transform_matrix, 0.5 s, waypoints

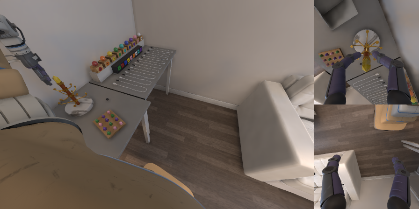R 340 -375 302, 0 0 -100, 0 100 0, 126, tips 0 -74 146, 0 74 147. L 164 764 241, -3 1 -100, 33 95 0, 27, tips 0 22 146, 0 -21 146. Base. Head 32 50. Camera 87 42 586, 54 34 -77, 53 -85 0
right matrix: -1.000 0.000 -0.002 0.340 0.000 1.000 0.001 -0.375 0.002 0.001 -1.000 0.302; gripper: 0.126; thumb: 0.000 -0.074 0.146; index: 0.000 0.074 0.147
left matrix: -0.945 0.326 -0.028 0.164 0.326 0.945 0.010 0.764 0.030 0.000 -1.000 0.241; gripper: 0.027; thumb: 0.000 0.022 0.146; index: 0.000 -0.021 0.146
base: 0.000 0.000 0.000
head: 0.559 0.873

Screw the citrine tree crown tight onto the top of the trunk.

left matrix: -0.910 0.414 0.001 0.123 0.414 0.910 0.005 0.784 0.002 0.005 -1.000 0.143; gripper: 0.030; thumb: 0.000 0.023 0.146; index: 0.000 -0.023 0.146
head: 0.557 0.873
